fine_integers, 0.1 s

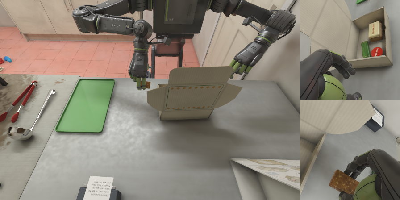R 474 -187 123, -5 -1 -100, 99 -15 -5, 31, tips 15 23 124, 24 68 125, 6 69 125, -10 43 56, -22 42 51. L 454 215 174, 3 -1 -100, -57 82 -2, 36, tips 15 -21 125, 24 -72 125, 6 -72 125, -10 -40 66, -21 -39 59. Base. Camera 952 -154 588, -63 0 -77, -1 100 1
47381,-18729,12280,-23575,-20280,708,3066,1475,2289,12416,2371,6832,12538,606,6878,12487,-974,4261,5552,-2184,4203,5091,45423,21536,17421,-9236,29734,-262,3565,1493,-2138,12483,2360,-7179,12531,608,-7227,12513,-989,-4036,6595,-2112,-3927,5933,0,0,0

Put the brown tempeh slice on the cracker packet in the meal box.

48858,-12793,11871,-21667,-22214,660,1592,1528,3114,12334,2328,6421,12455,594,6523,12365,-983,4283,5520,-2149,4203,5093,45422,21576,17404,-9237,29732,-276,3546,1478,-2151,12482,2379,-7197,12548,612,-7221,12516,-992,-4036,6565,-2081,-3931,5938,-7,-1,2
